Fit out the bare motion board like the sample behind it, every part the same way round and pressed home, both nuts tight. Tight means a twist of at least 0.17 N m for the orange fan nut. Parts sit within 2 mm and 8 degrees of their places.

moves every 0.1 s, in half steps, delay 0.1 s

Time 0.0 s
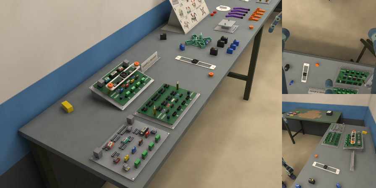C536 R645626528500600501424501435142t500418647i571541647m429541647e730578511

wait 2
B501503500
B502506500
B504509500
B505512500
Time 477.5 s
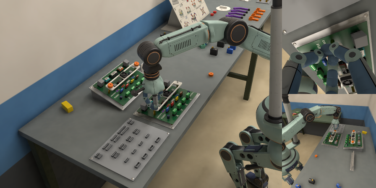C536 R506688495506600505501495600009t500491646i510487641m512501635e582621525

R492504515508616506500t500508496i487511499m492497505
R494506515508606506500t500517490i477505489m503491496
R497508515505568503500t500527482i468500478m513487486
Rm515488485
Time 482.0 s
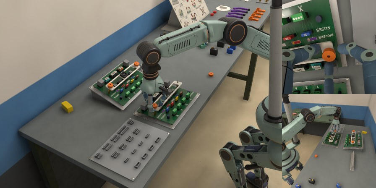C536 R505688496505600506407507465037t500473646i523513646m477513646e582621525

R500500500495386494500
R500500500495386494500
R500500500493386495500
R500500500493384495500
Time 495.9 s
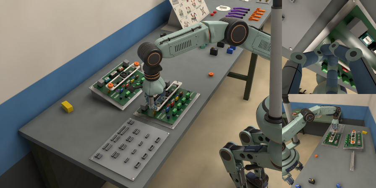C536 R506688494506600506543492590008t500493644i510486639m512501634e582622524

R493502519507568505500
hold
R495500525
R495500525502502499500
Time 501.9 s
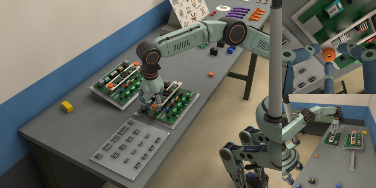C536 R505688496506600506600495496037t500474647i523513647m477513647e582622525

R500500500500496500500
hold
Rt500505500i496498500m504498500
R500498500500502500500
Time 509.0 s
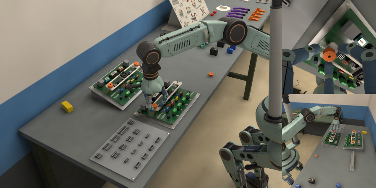C536 R505688496505600506534492594037t500474646i523513647m477513647e582622525

R500500500495386494500
R500500500493386495500
R500500500492386494500
R500500500494386492500
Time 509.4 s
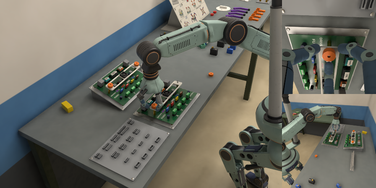C536 R505688496505600506441498581037t500474646i523513647m477513647e582621525

R500502500495386494500
R500500500493386495500
R500498500492386494500
R500500500494386492500
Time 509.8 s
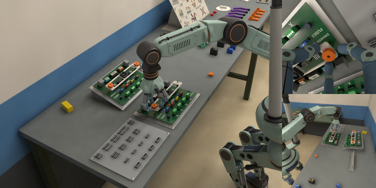C536 R505688496505600506400505507037t500474646i523513647m477513647e582621525

R500502500495386494500
R500500500493386495500
R500498500493386495500
R500500500495386494500
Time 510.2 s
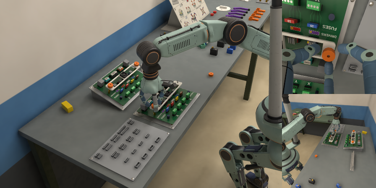C536 R505688496505600506430508429037t500474646i523513647m477513647e582621525

R500500500495386494500
R500500500494386492500
R500500500494386492500
R500500500493386495500
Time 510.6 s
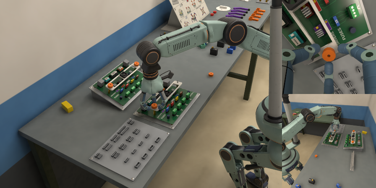C536 R505688496506600506509505401037t500474646i523513647m477513647e582622525

R500500500493386495500
R500500500495386494500
R500502500495386494500
R500500500492386494500
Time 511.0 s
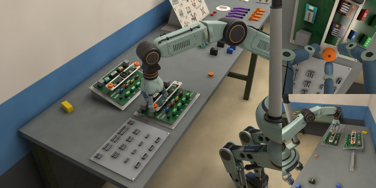C536 R505688496506600506582499442037t500474646i523513647m477513647e582622525

R500498500493394495500
R500500500497436497500
R500500500499476498500
R500500500
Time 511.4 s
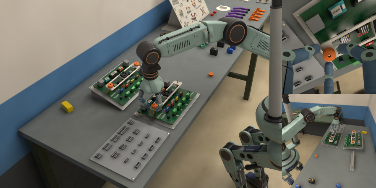C536 R505688496506600506600494500037t500474646i523513647m477513647e582622525

hold
Rt500505500i496497500m505497500
R500500500500502500500
Rt500505500i496498500m505497500
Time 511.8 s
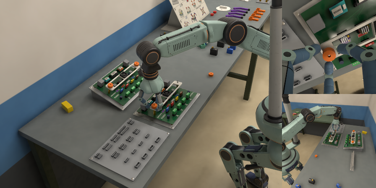C536 R505688496506600506600494501033t500476646i521512647m479512647e582622525

R500498500500504500500t500505500i496498500m505497500
Rt500505500i496498500m505497500
R500500500501508502500t500505500i496498500m505497500
R500502500501522502500t500499500i495497500m501500499
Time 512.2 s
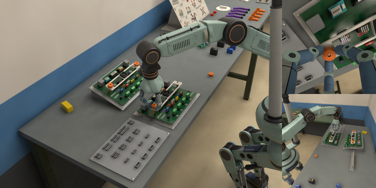C536 R505688496506600506600495498022t500481647i517510647m484509647e582622525

R500500500503558503500t500505497i493496496m508495495
R500502500505594503500t500516492i481490488m520488487
R500502500507610505500t500520490i476489485m524484484
R500500500508614506500i476492486m521482485
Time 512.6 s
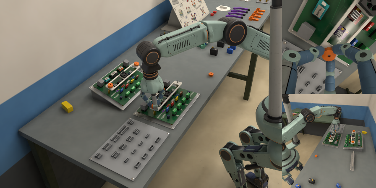C536 R505688496506600506586498449019t500483646i517505646m487512646e582622525

R501498502508614506500i474495486m518480486
R501498502505614506500t500520489i470497484m517475484
R500498500505614506500t500522487i468499483m518470481
R500498497507614505500t500525485i467501481m518465478
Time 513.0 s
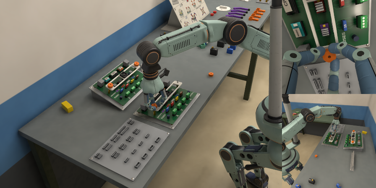C536 R505688497506600506518505402017t500484645i515497644m495518644e582621525

R497496497508614506500t501524485i469506483m515462477
R495496497506616508500t500523486i474499483m518472480
R490494498506616508500i478502486m514473482
R490496498505616506500t500523487i478502488m508477488
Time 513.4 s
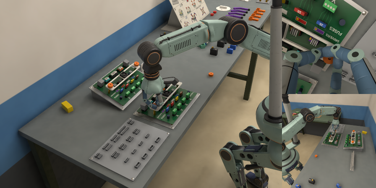C536 R506688497506600506437509423013t500486645i508490638m511513635e582621525

R492498496506614508500m501484495
R495500494506614508500t500523487
R494500492506614508500t500524486i476502487m504487494
R491502489505616509500t500523486i476502485m507487492
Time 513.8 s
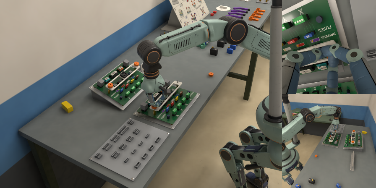C536 R506688498506600507400506498008t500489644i508489639m510503634e582621526

R488504489505614509500t500524486i474501484m508487491
R486506493506614508500t500523487m508487491
R487512497508614506500t500520489i475502486m506488492
R486514499506610508500t500520487i473501484m507487491
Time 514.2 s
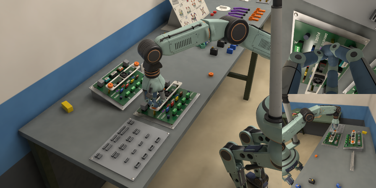C536 R507686496506600506433500574006t500493644i509488640m511502635e582621525

R484516500504570507500t500521486i472501483m507487490
R481514502501528504500t500520487
R493504501500492497500
Ri472501483
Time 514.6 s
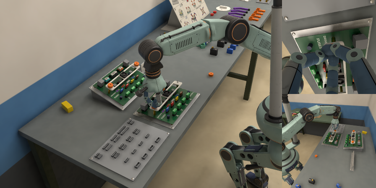C536 R507686496507600506468497595005t500494643i510489640m512503635e583620525

Rt500518487i473501483
Rt500517488m506488490
Ri474501483
Rt500515489i476499484m505491491
Rt500504495i486504492m495497499
Rt500487502i504514503m477508508
